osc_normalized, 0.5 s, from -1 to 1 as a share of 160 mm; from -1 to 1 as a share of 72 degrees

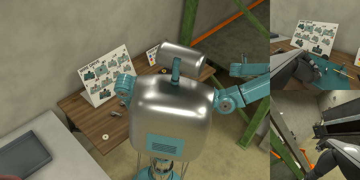R 394 -464 422, 80 -30 -52, -38 -92 -4, 96, tips 15 -12 123, 21 106 124, 4 106 125. L 453 132 93, 73 13 -67, 17 -99 0, 5, tips 16 -33 124, 16 -60 125, 6 -45 62. Base. Camera -844 -10 1461, 66 15 -73, 22 -98 0

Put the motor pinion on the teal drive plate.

[0.000, 0.000, 0.000, 0.000, 0.000, 0.000, -1.00, 0.000, 0.000, 0.000, 0.000, 0.000, 0.000, 0.000, 0.000, 0.000, 0.000, 0.000, 0.000, 0.000, 0.000, 0.000, 0.67, -0.005, 0.064, 0.005, -0.007, -0.078, 0.005, 0.000, 0.008, 0.061, 0.000, 0.000, 0.000]
